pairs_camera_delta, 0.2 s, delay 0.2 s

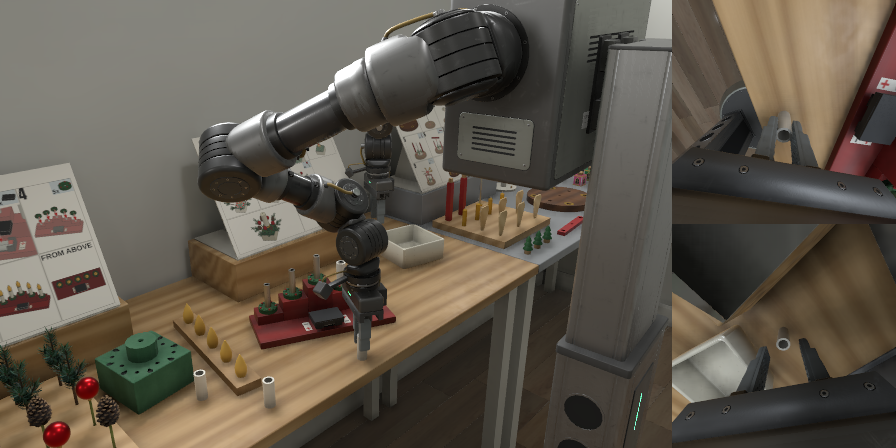R 120 -22 1658, 2 93 36, -28 -34 90, 42. L 50 227 1115, 1 93 36, -28 -34 90, 19. Base. Camera 1432, -2 -93 -36

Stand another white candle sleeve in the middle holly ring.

R: position x=-1 y=+0 z=+0 rotation rx=+0.0 ry=+0.0 rz=+0.0 | L: position x=-1 y=-16 z=-5 grip=-19 | base forward=+0 left=+0 turn_left=+0.0
